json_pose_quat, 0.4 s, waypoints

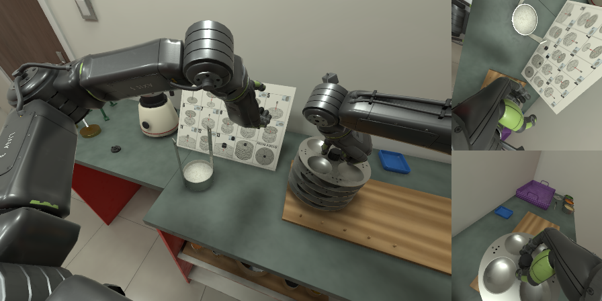R 556 -135 181, 35 4 -94, 10 -100 0, 31, tips 14 14 124, 23 57 127, 7 63 125, -10 43 56, -22 42 51. L 514 96 323, 92 -34 -17, 16 -6 98, 35, tips 15 -22 124, 21 -72 126, 4 -72 125, -12 -72 121, -27 -75 109. Base. Camera 101 29 541, 68 25 -69, 34 -94 0
{"right": {"position": [0.556, -0.135, 0.181], "rotation": [0.011, -0.983, -0.047, -0.176], "gripper": 0.031, "thumb": [0.014, 0.014, 0.124], "index": [0.023, 0.057, 0.127], "middle": [0.007, 0.063, 0.125], "ring": [-0.010, 0.043, 0.056], "little": [-0.022, 0.042, 0.051]}, "left": {"position": [0.514, 0.096, 0.323], "rotation": [0.526, 0.629, 0.437, 0.369], "gripper": 0.035, "thumb": [0.015, -0.022, 0.124], "index": [0.021, -0.072, 0.126], "middle": [0.004, -0.072, 0.125], "ring": [-0.012, -0.072, 0.121], "little": [-0.027, -0.075, 0.109]}, "base": [0.000, 0.000, 0.000]}

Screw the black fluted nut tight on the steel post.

{"right": {"position": [0.557, -0.134, 0.181], "rotation": [0.015, -0.979, -0.086, -0.184], "gripper": 0.045, "thumb": [0.015, 0.019, 0.124], "index": [0.023, 0.074, 0.126], "middle": [0.006, 0.082, 0.124], "ring": [-0.010, 0.041, 0.063], "little": [-0.021, 0.040, 0.055]}, "left": {"position": [0.514, 0.096, 0.322], "rotation": [0.527, 0.629, 0.437, 0.369], "gripper": 0.036}}
